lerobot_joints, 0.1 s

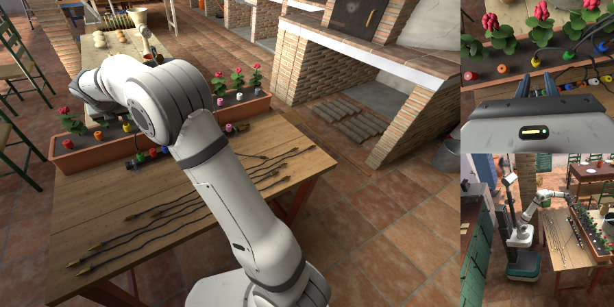R joints -36 35 76 -26 42 45, 688 374 1006, 56 4 -83, 11 -99 2, 29. Torso joints 413. Base. Camera 2 131 1446, 68 -16 -71, -23 -97 0
{"j1.pos": -35.9, "j2.pos": 35.2, "j3.pos": 75.9, "j4.pos": -26.2, "j5.pos": 41.7, "j6.pos": 44.7, "grip.pos": 26, "t1.pos": 412.9, "forward.pos": 0.0, "left.pos": 0.0, "turn_left.pos": 0.0}

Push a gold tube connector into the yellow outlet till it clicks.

{"j1.pos": -34.6, "j2.pos": 29.2, "j3.pos": 80.3, "j4.pos": -19.0, "j5.pos": 49.2, "j6.pos": 32.0, "grip.pos": 38, "t1.pos": 412.8, "forward.pos": -0.1, "left.pos": 0.0, "turn_left.pos": 0.0}
